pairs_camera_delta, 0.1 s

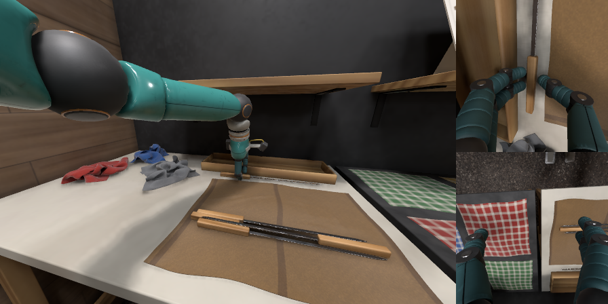R 349 20 88, 0 96 29, -97 -7 23, 126, tips 0 -75 146, 12 74 147, -12 74 147. L 45 74 538, 8 81 58, -22 58 -78, 17, tips 0 17 146, 12 -17 147, -12 -16 147. Base. Head 13 17. Camera 249, 0 -96 -29

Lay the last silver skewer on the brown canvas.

R: position x=+0 y=+0 z=+0 | L: position x=-1 y=+2 z=+0 rotation rx=-0.3 ry=-0.1 rz=+0.2 grip=-7 thumb thumb_x=+0 thumb_y=-6 thumb_z=+0 index index_x=+0 index_y=+5 index_z=+0 middle middle_x=+0 middle_y=+5 middle_z=+0 | base forward=+0 left=+0 turn_left=+0.0
